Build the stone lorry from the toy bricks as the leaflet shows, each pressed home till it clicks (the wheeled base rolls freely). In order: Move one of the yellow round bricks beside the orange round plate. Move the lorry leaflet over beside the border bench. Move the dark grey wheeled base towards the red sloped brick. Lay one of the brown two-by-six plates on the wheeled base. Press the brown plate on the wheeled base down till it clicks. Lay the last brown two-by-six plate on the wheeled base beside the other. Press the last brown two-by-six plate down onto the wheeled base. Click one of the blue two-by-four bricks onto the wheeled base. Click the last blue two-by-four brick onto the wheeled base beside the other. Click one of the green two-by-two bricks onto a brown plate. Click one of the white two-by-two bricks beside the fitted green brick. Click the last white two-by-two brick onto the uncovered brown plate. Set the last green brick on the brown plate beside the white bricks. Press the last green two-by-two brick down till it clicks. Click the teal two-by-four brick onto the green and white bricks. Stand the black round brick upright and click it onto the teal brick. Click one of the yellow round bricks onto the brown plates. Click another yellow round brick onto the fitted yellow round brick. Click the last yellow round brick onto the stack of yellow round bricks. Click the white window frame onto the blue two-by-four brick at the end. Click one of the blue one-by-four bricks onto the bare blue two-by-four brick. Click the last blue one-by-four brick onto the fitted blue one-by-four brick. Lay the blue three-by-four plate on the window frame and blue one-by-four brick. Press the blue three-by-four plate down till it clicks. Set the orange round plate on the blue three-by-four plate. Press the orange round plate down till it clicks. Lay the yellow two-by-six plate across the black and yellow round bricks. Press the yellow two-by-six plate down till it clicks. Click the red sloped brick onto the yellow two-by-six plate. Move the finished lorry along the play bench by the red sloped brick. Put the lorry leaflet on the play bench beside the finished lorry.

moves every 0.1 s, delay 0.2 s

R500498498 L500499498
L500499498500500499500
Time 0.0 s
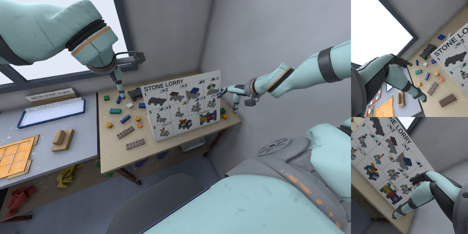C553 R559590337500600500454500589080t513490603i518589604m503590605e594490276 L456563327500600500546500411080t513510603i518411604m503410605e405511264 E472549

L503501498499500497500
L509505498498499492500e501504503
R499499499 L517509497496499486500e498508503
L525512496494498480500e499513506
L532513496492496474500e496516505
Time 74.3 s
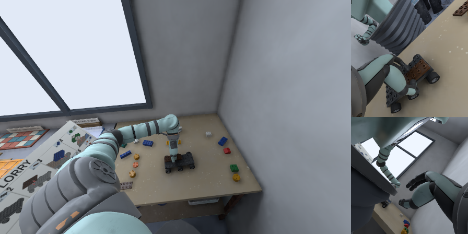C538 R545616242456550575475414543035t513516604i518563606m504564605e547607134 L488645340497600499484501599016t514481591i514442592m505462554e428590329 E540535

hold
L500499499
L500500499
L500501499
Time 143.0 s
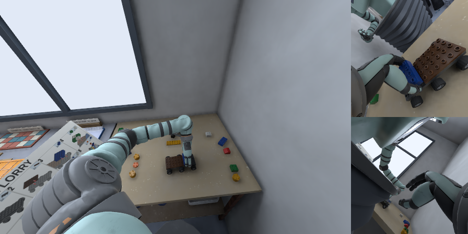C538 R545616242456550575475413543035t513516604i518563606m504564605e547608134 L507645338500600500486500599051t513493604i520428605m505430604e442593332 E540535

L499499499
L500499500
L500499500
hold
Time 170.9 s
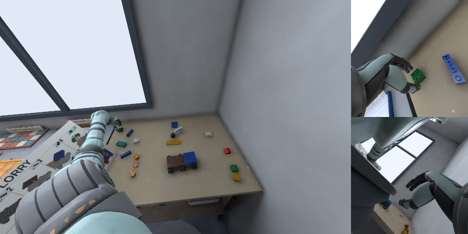C539 R545616242457550575475414543035t513516604i518563606m504564605e548607133 L387644406501600500510500401041t512488604i520434605m505434605e412596314 E540535

hold
hold
L501499500
hold
hold
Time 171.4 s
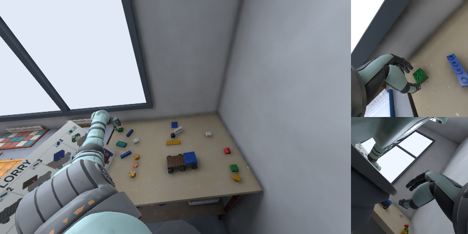C538 R545616242456550575475414543035t513516604i518563606m504564605e548607133 L386644407500600500512500401041t512488604i520434605m505434605e412595315 E540535

hold
hold
L501498499
L502498499
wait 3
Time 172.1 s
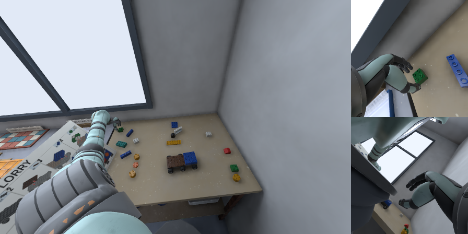C539 R545616242456550575475414543035t513516604i518563606m504564605e548607133 L386644407500600500512500401041t512488604i520434605m505434605e412595315 E540535

L503499502
L505501504
L504507503
L502512501500501500500
L501511500
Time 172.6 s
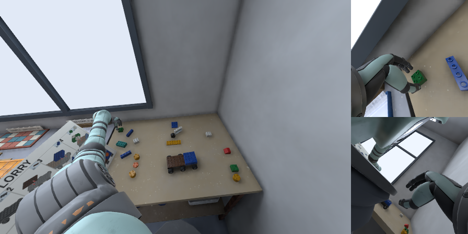C538 R545616242457550575475414543035t513516604i518563606m504564605e548607133 L387645408500600500512500401041t512488604i520434605m505434605e413595316 E540535

L501508499
L501503499
hold
hold
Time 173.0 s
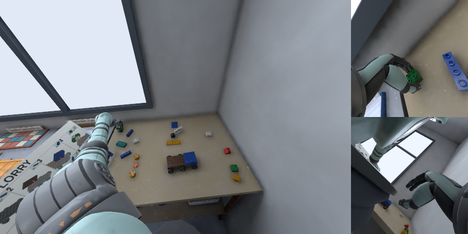C539 R545616242456550575475414543035t513516604i518563606m504564605e548607133 L388650408500600500511500401041t512488604i520434605m505434605e415594318 E540535

Lt500497500i500503500m500502500
Lt500495500i500505500m500504500
hold
Lt500496500i500505500m500504500
Lt500496500i500505500m500504500
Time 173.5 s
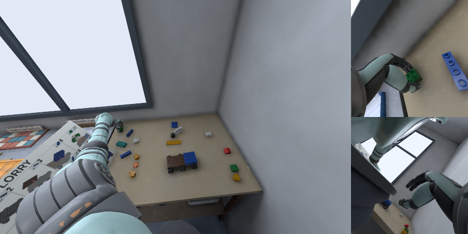C539 R545616242456550575475414543035t513516604i518563606m504564605e548607133 L387650408500600500511500401035t513485604i520437605m505437605e415594318 E540535

Li500505500m500504500
Lt500502500i501500500m500504500
Lt500497500i500502500m500501500
Lt501490498i500504499m500502499
Lt502483496i499508498m500504498
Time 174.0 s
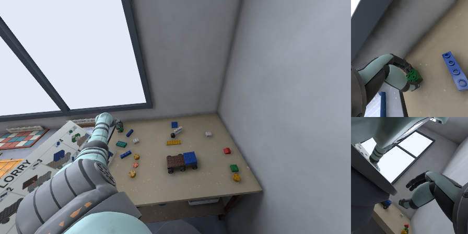C539 R545616242456550575475414543035t513516604i518563606m504564605e548607133 L387650408500600500511500401030t512484604i520441606m505441605e415594318 E540535

Lt501483496m500506498
Li499509498m500507498
hold
hold
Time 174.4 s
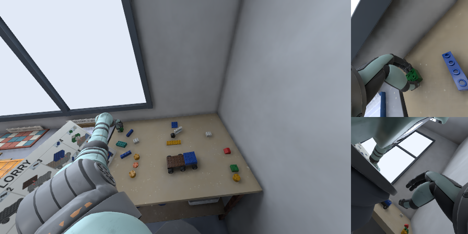C539 R545616242456550575475414543035t513516604i518563606m504564605e548607133 L387650408500600500511500401027t512481604i520442605m506441605e415594318 E540535

L500492500m499507498
L502485498
L513481491500505500500
L524481484500510500500
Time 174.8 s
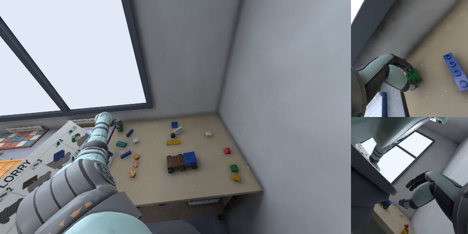C539 R545616242456550575475414543035t513516604i518563606m504564605e548607133 L387648408500600500512500401026t512481604i520442605m505441605e415594318 E540535

L534484476500515500500
L542488471500518500500
L545490470500519499500
L546491470499519499500e500516476
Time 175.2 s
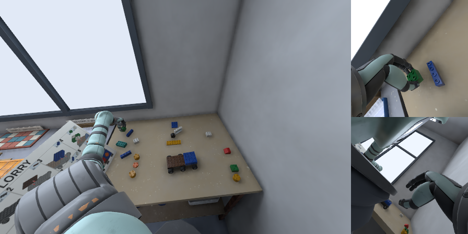C538 R545616242456550575475414543035t513516604i518563606m504564605e548607133 L399642401499600500494500400026t512481604i520442605m505441605e411601308 E540535

L545492471499519499500
L545491471499520499500
L545491470499520499500
L545492470499519499500
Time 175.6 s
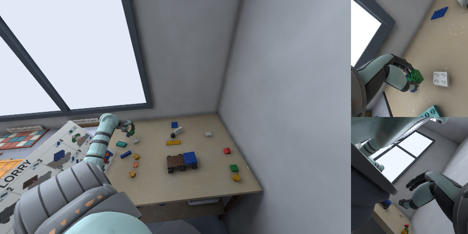C538 R545616242456550575475414543035t513516604i518563606m504564605e548608134 L419639388499600501467500406026t512481604i520442606m505442605e410609297 E540535

L546493470500519499500e500506488
L546495470500520499500e502506490
L545496471499520499500e502504493
L546497471499519499500t503484496e502503495
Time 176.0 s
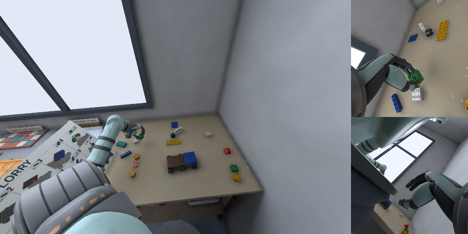C538 R545616242456550575475414543035t513516604i518563606m504564605e548607134 L438636375499600501441500419026t512481604i520442606m505442605e409611290 E540535

L546499470499519499500e503504497
L546499470499520499500e505504499
L546499471500520500500e507504502
L546499471500520500500e508504504
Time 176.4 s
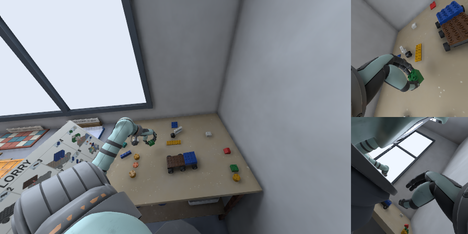C538 R545616242456550575475414543035t513516604i518563606m504564605e547607134 L458635362499600501421500439026t513481604i520442606m505442605e410613287 E540535

L545500470499519499500e510505506
L544500471499519499500e511505508
L542499473499518499500e513504510
L537500476499516499500e513504510
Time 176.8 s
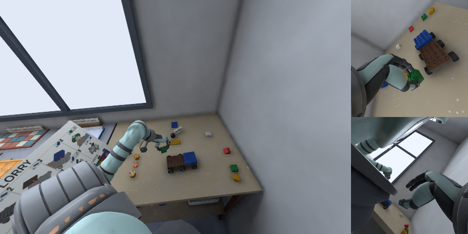C538 R545616242456550575475414543035t513516604i518563606m504564605e547607134 L477636349499600501406500465026t513481604i520442606m505442605e414615288 E540535

L525503484500511499500e511504505
L512505492500505500500e507504500
L504503497500502500500
L501501499
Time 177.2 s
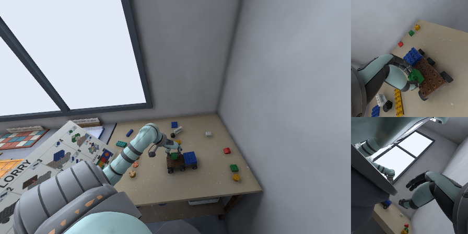C538 R545616242456550575475414543035t513516604i518563606m504564605e547608134 L490637340500600501401500484026t513481604i520442606m505442605e418617291 E540535

Lt501484496i498510497m500506498
hold
hold
hold
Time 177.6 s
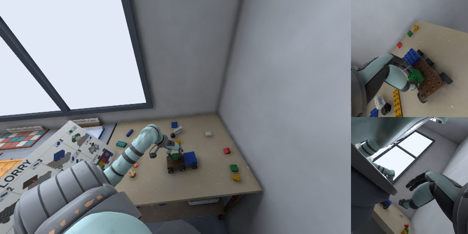C538 R545616242456550575475414543035t513516604i518563606m504564605e547608134 L491638340500600501401500485026t513481604i520442606m505442605e420618291 E540535

hold
L499499501
L499500501
hold
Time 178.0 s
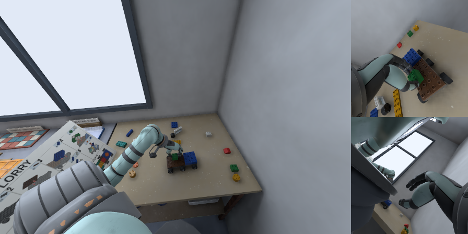C538 R545616242456550575475414543035t513516604i518563606m504564605e547608134 L491638340500600501401500485026t513481604i520442605m505442604e420618291 E540535

hold
hold
L500497500502500500500
L500495499504500499500
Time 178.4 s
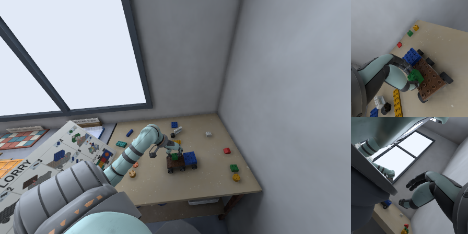C538 R545616242456550575475414543035t513516604i518563606m504564605e547608134 L491638340500600501401500485026t513481604i520442605m505442604e420618291 E540535

L500496498508500499500
L500498498511501499500t500484497i499509498
L501499498510501499500
L501500498507500499500
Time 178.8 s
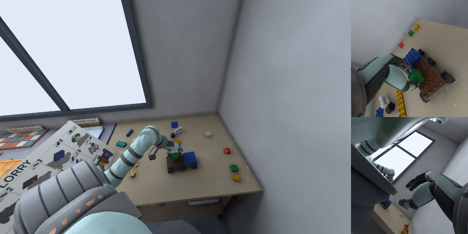C538 R545616242456550575475414543035t513516604i518563606m504564605e547607134 L491637340501600510401502485026t513481604i520442605m505442604e419619288 E540535

hold
L499499500501500500500
hold
hold
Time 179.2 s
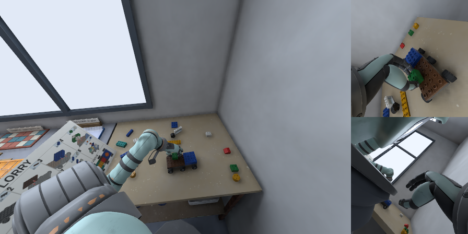C538 R545616242456550575475413543035t513516604i518563606m504564605e547608134 L491637340502598518401505486026t512481605i520442605m505442604e420621283 E540535

hold
L501500498502498500500
L500500498504497501500
L500499498503498501500
L500499499
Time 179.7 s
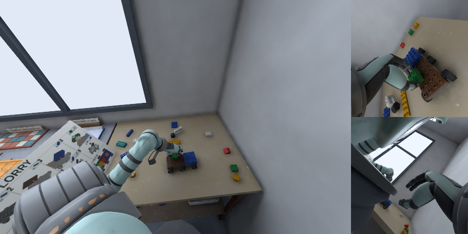C538 R545616242456550575475414543035t513516604i518563606m504564605e547608134 L491637340502598520401505485026t512481605i520442605m505442604e420621282 E540535

L500500500
hold
L500501500
L500502500
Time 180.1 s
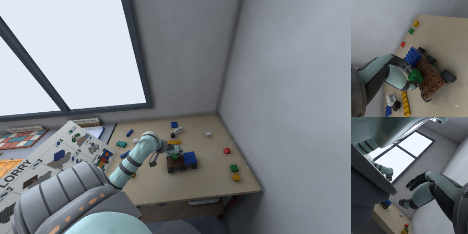C538 R545616242456550575475413543035t513516604i518563606m504564605e547608134 L491638340501598522402505483026t512481605i520442605m505442604e421622280 E540535

hold
hold
Lt502484496
hold
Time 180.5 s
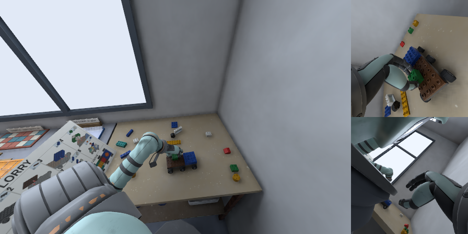C538 R545616242456550575475414543035t513516604i518563606m504564605e547608134 L491639340501598522402505483026t512481605i520442605m505442605e421622280 E540535

hold
L500500500t503476492i499513496m500509497
Lt504472489i498515495m500512496e503502496
L500503500t504470489i498517495m500513496
L500506500
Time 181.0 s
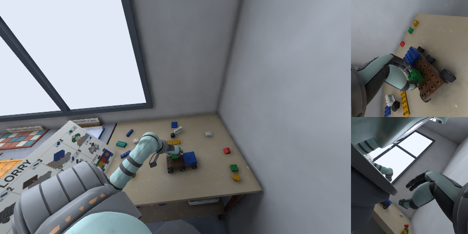C538 R545616242456550575475414543035t513516604i518563606m504564605e547608134 L491639340501598522402505483025t512480604i520442605m505442604e421622280 E540535

L499508500
L499509500
hold
Lm499515495
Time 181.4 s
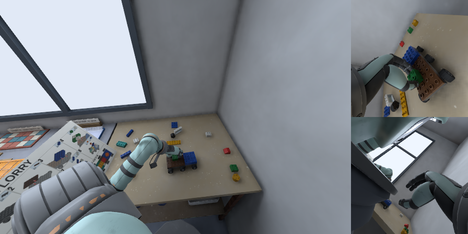C538 R545616242456550575475413543035t513516604i518563606m504564605e547608134 L491640340501597523402505483025t511480604i520442606m506442605e422623279 E540535

L500507501
hold
hold
hold
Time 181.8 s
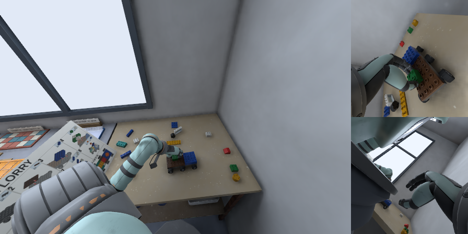C538 R545616242456550575475413543035t513516604i518563606m504564605e547608134 L491640340501597523402505483025t511480604i520442606m505442605e422623279 E540535

L500503500t502485496i499509498m500508498
L500500500500500500500t501500500i500501500m500501500
L500500500t500501500i500499500m500499500
L500500499t500501500i500498500m500498500
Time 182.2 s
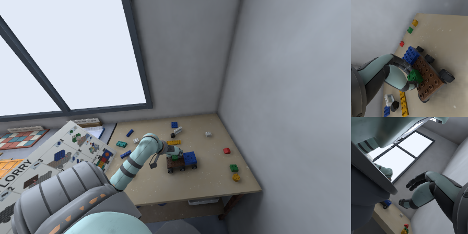C538 R545616242456550575475413543035t513516604i518563606m504564605e547608134 L491640340501597523402505483026t511481604i520442606m505442605e422623279 E540535

Lt500501500i500497500m500497500
Lt500502500i500497500m500497500
Lt501507500i500493500m500493500
Lt501505500i500495500m500495500
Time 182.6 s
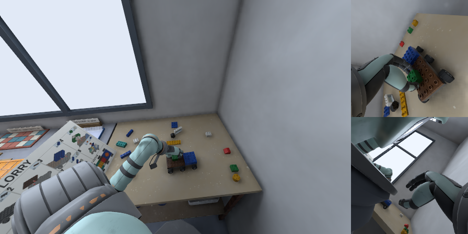C538 R545616242456550575475414543035t513516604i518563606m504564605e547608134 L491640339501597523402505483031t511483604i520439606m505439605e422623278 E540535

Lt502503500m500497500
hold
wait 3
L500492500
L498486502
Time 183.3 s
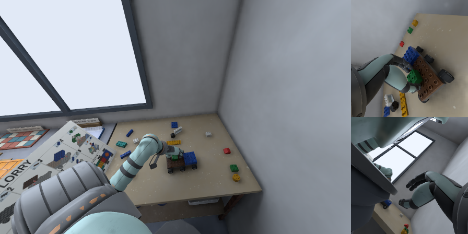C538 R545616242456550575475414543035t513516604i518563606m504564605e547608134 L491640339501597523402505483041t513488604i520434606m505434605e422623278 E540535

L487485508499498500500e492494510
L475486515497496500500e485491510
L464491521496495500500e481488508
L457497525496494500500e480487505
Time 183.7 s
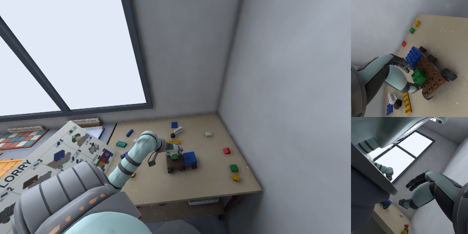C538 R545616242456550575475413543035t513516604i518563606m504564605e547608134 L489636341501598522402505482041t513488604i520434606m505434605e420621281 E540535

L454500527496493500500e481487504
L454502527496493500500e484487504
L455503526496493500500e487488505
L454505526496493500500e490490507
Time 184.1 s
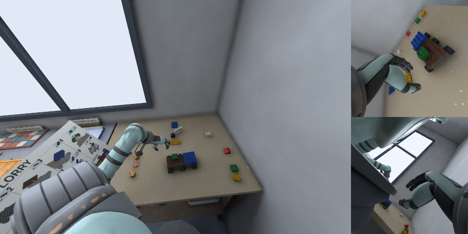C538 R545616242456550575475414543035t513516604i518563606m504564605e547607134 L471634351500599516404504473041t513488604i520434606m505434605e411615283 E540535

L454507526496494500500e492491509
L456508526496494500500e495491512
L456510526496493500500e497492514
L456512526496493500500e499492516
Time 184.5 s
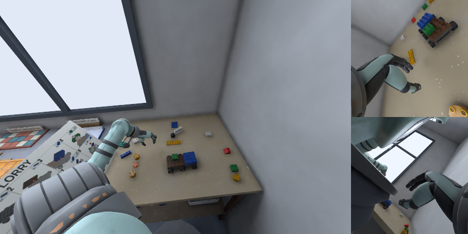C538 R545616242456550575475414543035t513516604i518563606m504564605e547608134 L451637363500600509407503463041t513488604i520434606m505434605e406611287 E540535

L460511524496494501500e500492518
L465509521497495501500
L475507515498496501500
L485503508499497501500
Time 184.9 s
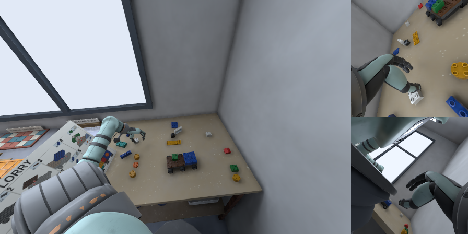C538 R545616242457550575475414543035t513516604i518563606m504564605e548607134 L431642374500600502411501454041t513488604i520434606m505434605e406607294 E540535

L493500503
hold
hold
hold
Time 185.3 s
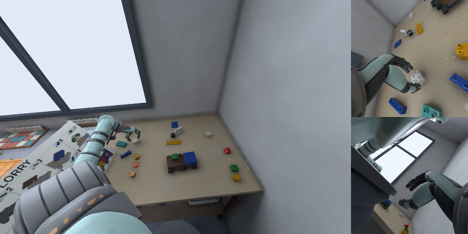C539 R545616242457550575475414543035t513516604i518563606m504564605e548607133 L423644378500600500413500450041t513488604i520434606m505434605e406604298 E540535

hold
L501499500
hold
L503500501
L504502503500501500500
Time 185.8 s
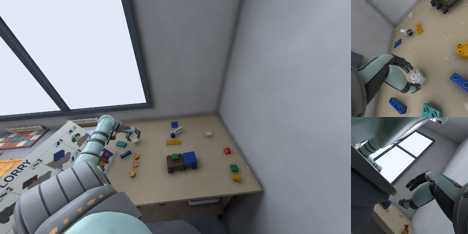C539 R545616242457550575475414543035t513516604i518563606m504564605e548607133 L423644379500600500413500450041t513488604i520434606m505434605e406604298 E540535

L503507503
L502512501
L501511499
L500507499
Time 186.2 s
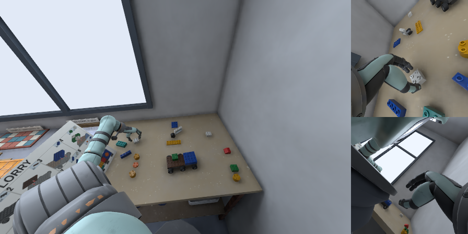C538 R545616242457550575475414543035t513516604i518563606m504564605e548607134 L424646380500600500413500451041t513488604i520434606m505434605e407605299 E540535

hold
hold
Lt500496500i500504500m500502500
Lt500494500i500506500m500505500
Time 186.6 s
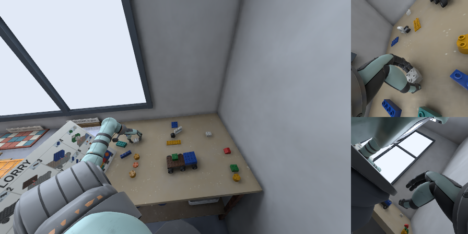C539 R545616242456550575475414543035t513516604i518563606m504564605e548607133 L424650380500600500413500451041t513488604i520434606m505434605e409606299 E540535

hold
Lt500495500i500507499m500505500
Lt500496500i500507500m500505500
Lt500501500i500501500m500505500
Lm500505500
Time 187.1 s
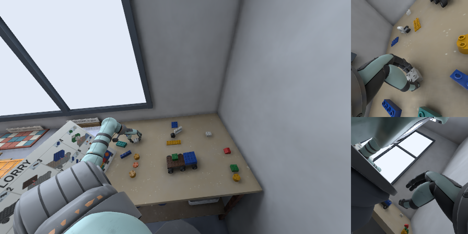C539 R545616242456550575475414543035t513516604i518563606m504564605e548607133 L424650380500600500413500451031t513483604i520440606m505438605e409606299 E540535

Lt501493499i500504499m500501500
Lt501485497i499507498m500503498
Lt501480495i499509497m500505497
Lt501482496
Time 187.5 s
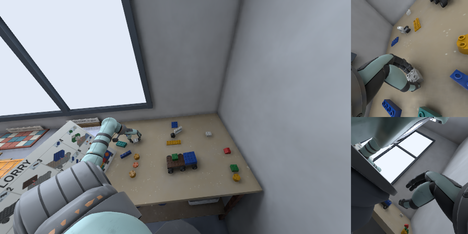C539 R545616242456550575475414543035t513516604i518563606m504564605e548607133 L424650380500600500413500451029t513484605i520442606m505442606e409606299 E540535

Li499510498m500507498
hold
hold
hold
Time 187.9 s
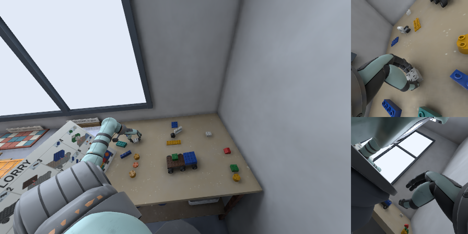C539 R545616242456550575475414543035t513516604i518563606m504564605e548607133 L424650380500600500413500451026t512481604i520442605m506441605e409606299 E540535

hold
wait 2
L501498499
hold
hold
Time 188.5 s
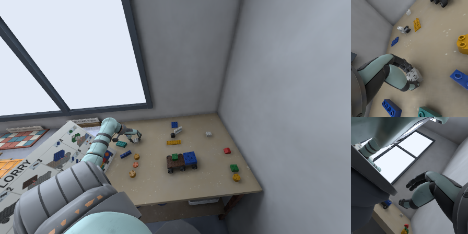C539 R545616242456550575475414543035t513516604i518563606m504564605e548607133 L424650380500600500413500451026t512481604i520442606m506441605e409606299 E540535

L501492500
L502486499500501500500
L509481494500508500500
L517478488500516500500
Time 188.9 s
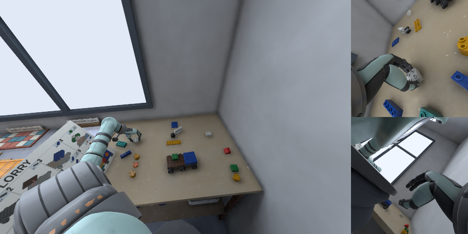C539 R545616242456550575475414543035t513516604i518563606m504564605e548607133 L425648380500600500413500451026t512481604i520442606m506441605e408606299 E540535

L524481482500522500500t503483496
L528485479500527500500e499496504
L531488478500530499500
L532488478499530499500
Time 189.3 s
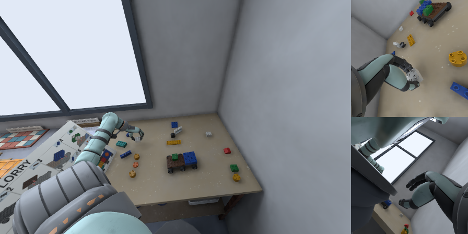C538 R545616242456550575475414543035t513516604i518563606m504564605e548607134 L433641374499600500403499476026t513481604i520442606m506441605e406603299 E540535

L532488478499530500500
L531490478499530500500
L531491478499530499500
L532491478500530499500e507495514
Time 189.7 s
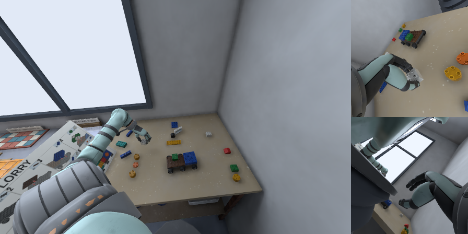C538 R545616242456550575475414543035t513516604i518563606m504564605e548607133 L446636364499600500402499521026t513481605i520442606m506442605e406601303 E540535

L532493478500530500500e510496515
L532494478499530500500e511494517
L531494478499530500500e512494518
L531495478499530499500
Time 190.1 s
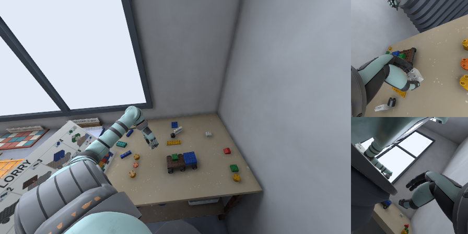C538 R545616242457550575475414543035t513516604i518563606m504564605e547608134 L460634355499600501421499561026t513481605i520442606m506442605e408598309 E540535

L531496479499530499500
L531497479500529500500
L529497480500527500500
L524497482500523499500e517492517
